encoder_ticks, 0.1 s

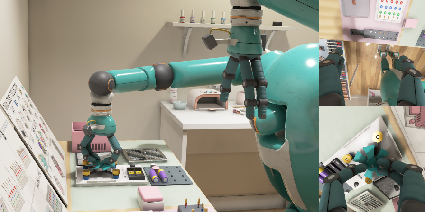R joints 92 45 -60 75 79 -94 84, 592 -151 45, -1 -1 -100, 81 -59 0, 21, tips 0 -19 130, 12 19 131, -12 18 132. L joints 115 94 -56 114 -60 111 -35, 384 302 318, 0 0 -100, 0 -100 0, 126, tips 0 75 145, 12 -74 147, -12 -74 147. Torso joints 420. Base. Camera 746 1070 481, -25 -95 -21, -97 25 4
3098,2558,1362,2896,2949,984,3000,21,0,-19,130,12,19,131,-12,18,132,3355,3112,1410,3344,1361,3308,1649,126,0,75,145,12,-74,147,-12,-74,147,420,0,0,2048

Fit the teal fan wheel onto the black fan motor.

3098,2558,1362,2896,2949,984,3000,24,0,-22,130,12,20,131,-12,20,132,3355,3112,1410,3344,1362,3308,1649,126,0,75,145,12,-74,147,-12,-74,147,420,0,0,2048
